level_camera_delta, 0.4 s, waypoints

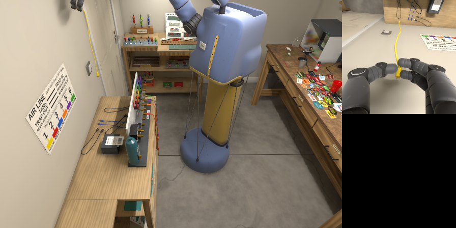R -533 413 1319, -42 91 -1, 1 0 -100, 1, tips 0 -14 159, 15 6 161, -15 13 161. Base. Camera 2076, 0 69 73, 100 0 0

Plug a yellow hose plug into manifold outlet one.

R500500500500500500499t500514491i500489493m500487493 B500500500
